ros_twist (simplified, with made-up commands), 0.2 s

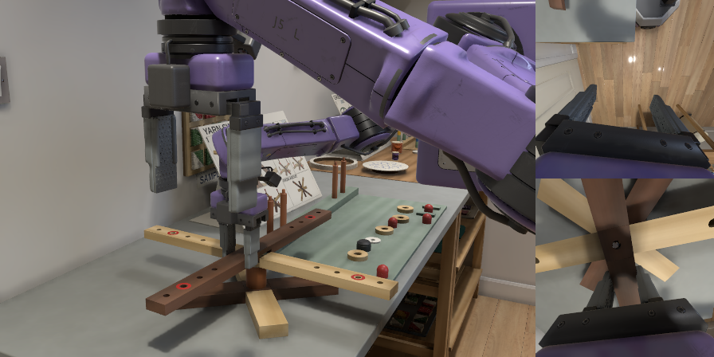R 450 87 101, 0 -1 -100, -99 12 0, 40. L 260 501 354, 0 0 -100, -98 21 0, 94. Base. Camera -24 935 490, 43 -87 -24, -90 -44 0

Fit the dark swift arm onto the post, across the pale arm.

right_twist: {linear: {x: 0.001, y: 0.004, z: -0.003}, angular: {x: -0.09, y: -0.08, z: 0.02}}
right_gripper: {position: 0.000}
left_twist: {linear: {x: 0.000, y: 0.000, z: 0.000}, angular: {x: 0.00, y: 0.00, z: 0.00}}
left_gripper: {position: 0.094}
cmd_vel: {linear: {x: 0.000, y: 0.000}, angular: {z: 0.00}}
